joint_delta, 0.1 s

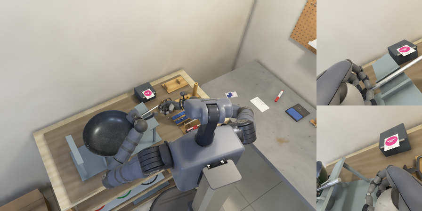R joints 43 38 -66 97 83 -28 57, 510 19 145, -28 89 -37, 94 19 -27, 0, tips 18 37 106, 19 56 107, 7 44 68, -10 41 61, -22 40 55. L joints 15 37 -30 135 6 -84 64, 487 173 186, 30 -19 -94, -94 -25 -25, 0, tips 18 -36 107, 19 -53 108, 6 -44 65, -10 -42 57, -23 -46 100. Torso joints 731. Base. Camera -417 386 1478, 58 -22 -78, -33 -94 2

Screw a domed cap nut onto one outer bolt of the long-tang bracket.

R493487507488529506479500t501502499i500499499m500500501r500500500l501500500 L500500500500500500500501t500496498i501503498m500500500l500500500 B500500500
